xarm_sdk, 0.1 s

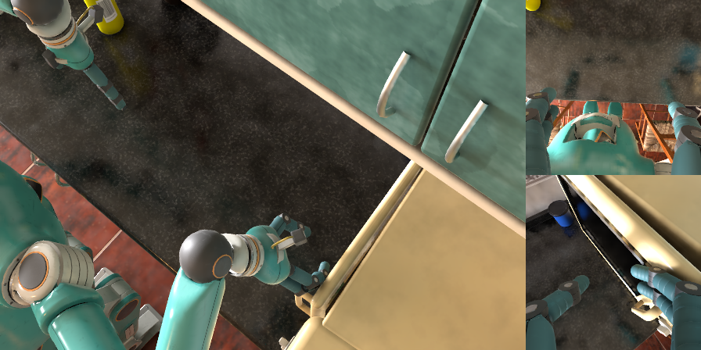R 374 -553 1162, 54 -34 -77, -52 -85 0, 53, tips 0 -37 145, 12 28 146, -12 36 146. L 366 -58 1199, 0 0 -100, 0 -100 0, 126, tips 0 75 145, 12 -74 147, -12 -74 147. Camera 176 -705 2169, 23 28 -93, 64 -76 -7
right.set_servo_cartesian([373.6, -552.9, 1162.2, 179.9, -39.8, -31.5])
right.set_gripper_position(355)
right.move_thumb(0.0, -37.4, 145.4)
right.move_index(11.5, 28.3, 145.5)
right.move_middle(-11.5, 36.4, 146.4)
left.set_servo_cartesian([366.1, -58.3, 1199.1, 179.9, 0.0, 0.0])
left.set_gripper_position(850)
left.move_thumb(0.0, 75.1, 145.4)
left.move_index(11.5, -74.1, 146.5)
left.move_middle(-11.5, -74.1, 146.5)

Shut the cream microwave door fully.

right.set_servo_cartesian([375.7, -566.6, 1161.2, 179.9, -39.8, -31.4])
right.set_gripper_position(384)
right.move_thumb(0.0, -37.2, 145.4)
right.move_index(11.5, 38.3, 146.5)
right.move_middle(-11.5, 36.0, 146.4)
left.set_servo_cartesian([366.9, -60.2, 1198.8, 180.0, 0.0, 0.0])
